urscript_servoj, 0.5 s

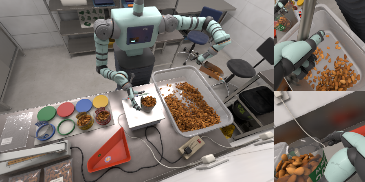R joints 8 13 -15 122 25 -57 98, 487 -94 163, 46 81 -37, 87 -50 0, 81, tips 13 -26 94, 18 105 95, 3 105 96. L joints 19 89 -7 111 145 -101 -23, 349 375 232, -5 21 -98, -12 97 21, 0, tips 58 -77 68, 19 -38 48, 5 -37 45. Torso joints 315. Base. Camera 836 -293 838, -52 23 -82, 30 95 7
servoj([0.1382, 0.2266, -0.2705, 2.1291, 0.4398, -0.9960, 1.7018]) # right
rq_move(0) # right
set_thumb([0.013, -0.026, 0.094]) # right
set_index([0.018, 0.105, 0.095]) # right
set_middle([0.003, 0.105, 0.096]) # right
servoj([0.3294, 1.5597, -0.1160, 1.9460, 2.5356, -1.7691, -0.4048]) # left
rq_move(255) # left
set_thumb([0.058, -0.077, 0.068]) # left
set_index([0.019, -0.038, 0.048]) # left
set_middle([0.005, -0.037, 0.045]) # left
set_torso([0.315])
set_base([0.000, 0.000, 0.0000])

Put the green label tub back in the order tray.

servoj([0.1982, 0.2263, -0.3538, 2.0374, 0.3236, -0.9443, 1.7956]) # right
set_thumb([0.013, -0.025, 0.094]) # right
set_index([0.018, 0.102, 0.095]) # right
set_middle([0.003, 0.103, 0.097]) # right
servoj([0.3264, 1.5602, -0.1121, 1.9490, 2.5327, -1.7658, -0.4054]) # left
set_thumb([0.054, -0.080, 0.067]) # left
set_index([0.019, -0.040, 0.047]) # left
set_middle([0.005, -0.039, 0.044]) # left
set_base([0.000, 0.000, 0.0001])
